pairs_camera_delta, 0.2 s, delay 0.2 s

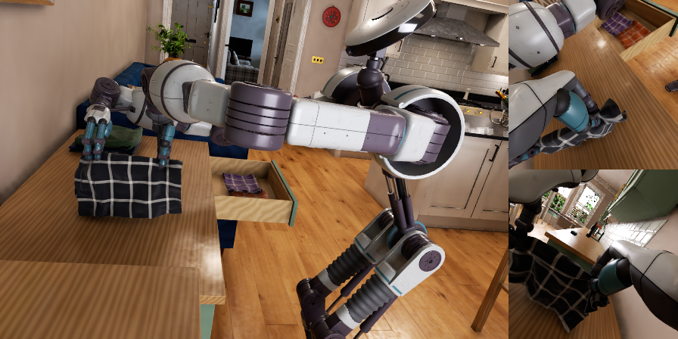R -470 -43 1114, -8 99 -12, 20 -11 -97, 0, tips 24 53 153, 29 72 153, 4 61 154. L -281 -24 1153, -9 99 5, 20 7 -98, 0, tips 21 -41 152, 30 -58 154, 10 -59 153. Base. Camera 1436, 15 -92 -35

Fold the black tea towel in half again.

R: position x=+0 y=+0 z=+0 grip=+1 thumb thumb_x=+2 thumb_y=+35 thumb_z=-18 index index_x=+0 index_y=-20 index_z=-8 middle middle_x=+3 middle_y=-11 middle_z=-6 | L: position x=+0 y=+0 z=+0 thumb thumb_x=+4 thumb_y=-36 thumb_z=-15 index index_x=-2 index_y=+22 index_z=-11 middle middle_x=-3 middle_y=+9 middle_z=-6 | base forward=+0 left=+0 turn_left=+0.0
